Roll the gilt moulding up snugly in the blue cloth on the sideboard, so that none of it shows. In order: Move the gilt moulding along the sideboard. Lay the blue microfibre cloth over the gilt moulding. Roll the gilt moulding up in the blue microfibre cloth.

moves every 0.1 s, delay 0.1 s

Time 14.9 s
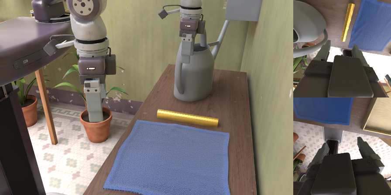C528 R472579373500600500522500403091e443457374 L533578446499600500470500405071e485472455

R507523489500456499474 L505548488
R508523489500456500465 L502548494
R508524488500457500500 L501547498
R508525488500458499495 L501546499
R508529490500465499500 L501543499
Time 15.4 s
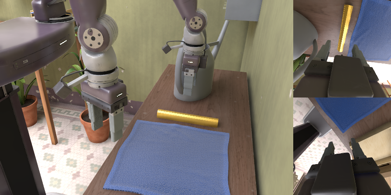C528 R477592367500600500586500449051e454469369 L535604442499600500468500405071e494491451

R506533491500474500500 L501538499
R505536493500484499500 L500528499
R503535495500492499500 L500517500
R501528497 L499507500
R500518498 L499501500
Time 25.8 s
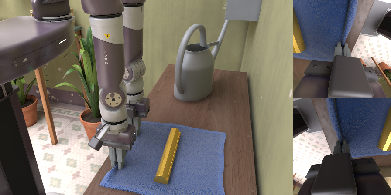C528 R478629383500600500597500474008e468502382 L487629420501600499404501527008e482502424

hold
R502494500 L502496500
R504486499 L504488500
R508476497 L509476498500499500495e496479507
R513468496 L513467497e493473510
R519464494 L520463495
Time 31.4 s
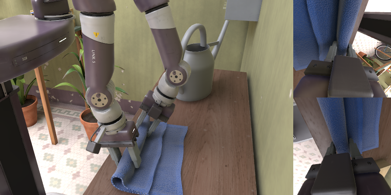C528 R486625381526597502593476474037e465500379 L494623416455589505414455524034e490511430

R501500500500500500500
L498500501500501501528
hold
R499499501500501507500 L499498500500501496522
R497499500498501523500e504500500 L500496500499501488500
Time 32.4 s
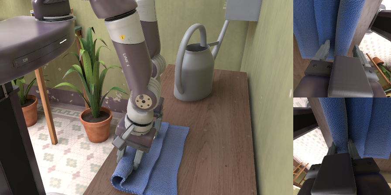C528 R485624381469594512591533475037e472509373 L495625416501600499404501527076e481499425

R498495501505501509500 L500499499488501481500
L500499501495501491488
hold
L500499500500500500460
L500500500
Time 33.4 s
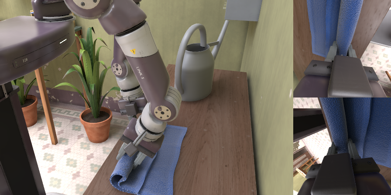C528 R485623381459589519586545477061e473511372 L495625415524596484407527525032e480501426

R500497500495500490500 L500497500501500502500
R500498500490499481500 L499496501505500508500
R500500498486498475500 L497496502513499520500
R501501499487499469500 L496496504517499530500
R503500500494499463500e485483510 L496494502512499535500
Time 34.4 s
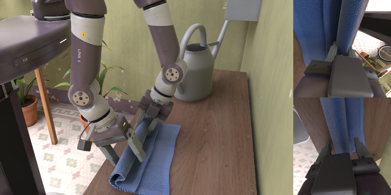C528 R486621381554584494581446477070e461506387 L494622416455589505414455524032e490510430

R503503498496500487500
R505508498499500495460
R504506499
R501502500
hold
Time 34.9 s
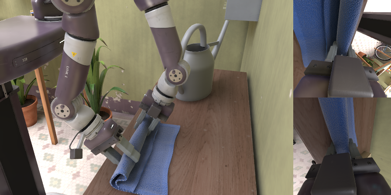C528 R488623380568573490570432480042e460513388 L494622416455589505414455523032e490510430

R500500500
hold
hold
hold
L499497500499501501530
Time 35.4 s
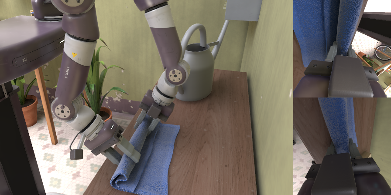C528 R488623380568573491570432480042e460513388 L493622416455589505414455523032e490510430

R500500500499500502500 L499497500499501499540
R498501501502500512500 L500499500499502491524
R496501501507500523500 L501501500499502482500
R495501501509500531500 L502502500499502473500
R494500501510500536500 L503503501497501467500
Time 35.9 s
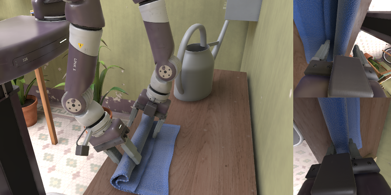C528 R488624381544590496587456476042e463503383 L494623416478597505406477526076e485502427

R493499500505501540500 L502503499489501466500
R493498497501501541500 L501502497481501466494
R494497500505501538500 L501499498482501466500
R495497503512501534500 L500497500488501468500e489521486
R496495504514501527500 L500497501494500479500
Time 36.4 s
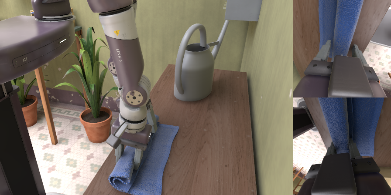C528 R485624381476597509593525474042e471505375 L495623415538590480413542524070e477502423

R496493502511501521500 L500499500498500492488
R497494501506501512500 L501503500
L501506501500500500490
L500504501500500500490
L499502501500500500490
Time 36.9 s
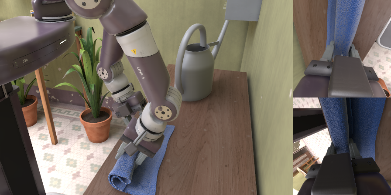C528 R484623381458589518586545476042e473511372 L496624415544587478416549524049e477506422

R499499500501500500500 L499501500501500500490
R500498500501500500520 L499501500501500500490
L499500501500500500490
R500498500500500498515 L500499500501500502490
R500498500496500491500 L498500500504500514490
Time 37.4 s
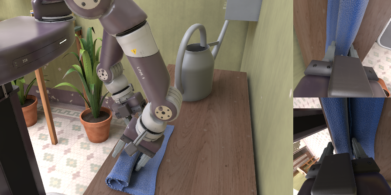C528 R484623381459589519586545476076e473511372 L496625415543588479415547524041e477506422

R500497500492499484500 L497500500508500527490
R502501499487498476500 L496499503515499533500
R503505497485498470500 L497497506520499534500
R503504499492499465500e489482513 L496496504515499535500e507502500
R503501503499499461494e491493506 L495495501507499535500e520524511
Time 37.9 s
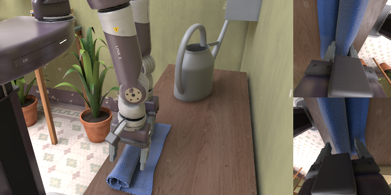C528 R486624380504600500596496474076e468498379 L495625416489599504404488526041e484501426

R502498502498499462500 L495495499502499531500
R501497500494500466488 L496494500500499524500
R500499499494500479500 L497496501500499513500
R500502499497500492460 L497498501500500505500
R500504499 L498499500500500501500
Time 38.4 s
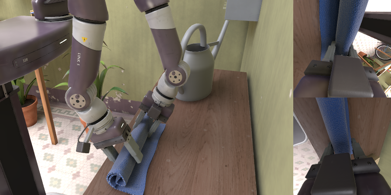C528 R487623381549587495584451476039e464504384 L493623416455589505414455524041e490511429

R500503499
hold
L498498501500501501521
L499497501
R500500500500500502500 L499497501500501500535
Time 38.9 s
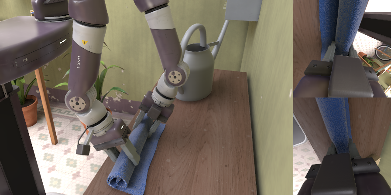C528 R487624380549587495584451476036e465505384 L493623416455589505414455524062e490511429

R498499502504500514500 L500497500499501492500
R497497502507500527500 L500497500499501483500
R495495499504501536500 L502499500499501474500
R494494497501501540500 L503502501497502467500
R494492499506500538500 L502501499489501465500
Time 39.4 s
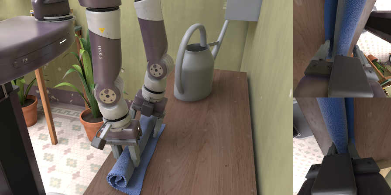C528 R486624380502600500596498473036e469498379 L495623416491599503404490527076e484499426

R496491502512500534500 L501498496481501465500
R497492504514501527500 L501496497482501464500
R497494503512502521500e512525485 L501496499487501463494
R497496501507502512500e510515491 L501495501491500466500
L500495502493500472488
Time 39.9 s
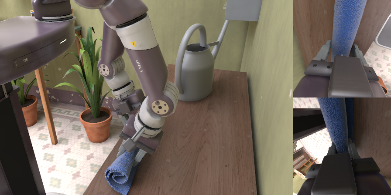C528 R485621381459589519586545476036e475508372 L496621415551583477420556522070e474506421

L502500501495500483500
R499499501500500500500 L503506500498500493490
L503506500500500498490
L501503500500500500490
L500501500500500500490
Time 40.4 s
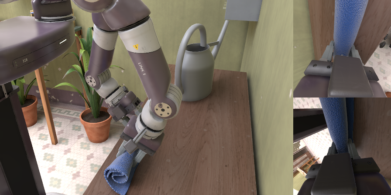C528 R484621381458589518586545476036e475509372 L497623415563573473430568519046e472514419

L499501500501500500490
L499500501501500500490
L499500501500500500490
hold
hold
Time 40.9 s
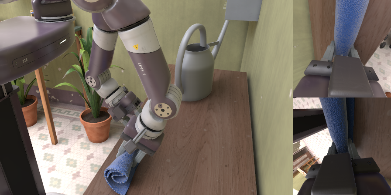C528 R484621381458589518586545476036e475509372 L497623415564572473430569519046e472514419

hold
R500497500501500500526
R500495500501500499540 L499501500502501502500
R500490500500499497500 L501503500504500512500
R499485500498499494500 L503503499506500522500
R500478500496499492500 L503503499508500531500
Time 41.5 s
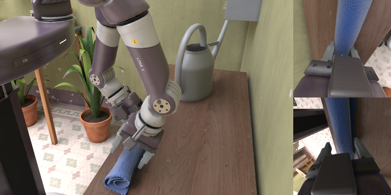C528 R485618381463591517588541476076e474503372 L498624414551583477420555522045e476508421

R500473500496499492500 L503504499510500536500
R500471500495499491500 L505504501516499537500
R500471500494499489500 L505502503521499536500
R500475500494499488500 L504500502517499532500
R499480500494499489500 L503499501510499527500
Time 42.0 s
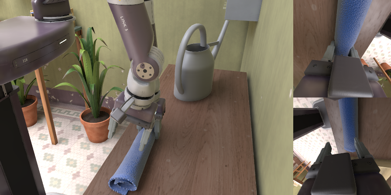C528 R485603381481598507594520474076e467483376 L500626414490599504404489527045e485504426

R499488501 L501498500505500516500
R499495501499500498500 L499498501
hold
hold
hold
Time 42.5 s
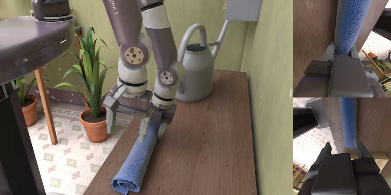C528 R485600381487599504595514474076e465479377 L500626414476597509407474526045e488509426

hold
L499499500500500500525
L499497500500500500531
L500491500
L500484500
L498473501499500499500
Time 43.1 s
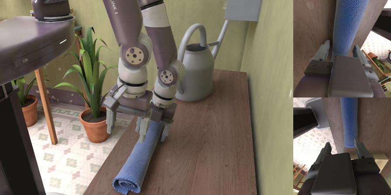C528 R485600381487599504595514474076e465479377 L501623414476597509407474526076e487505426

L495464501499500497500
L489459503499500495500
L484459504499500493500
L485468504499500494500
L489478503499500496500
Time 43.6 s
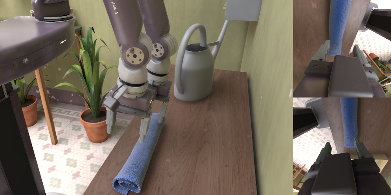C528 R485600381487599504595514474076e465479377 L496604415485599506405484527076e480483429

L494489502
L498496501
L499499500500500500500
hold
hold
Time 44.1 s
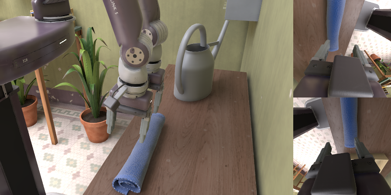C528 R485600381487599504595514474076e465479377 L494600416487599505405486526076e478480429

hold
hold
hold
hold
hold
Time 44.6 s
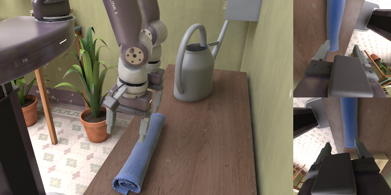C528 R485600381487599504595514474076e465479377 L494600416487599505405486527076e478480429

hold
hold
hold
hold
hold
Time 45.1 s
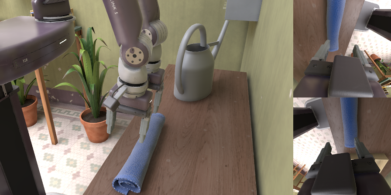C528 R485600381487599504595514474076e465479377 L494600416487599505405486527076e478480429

done
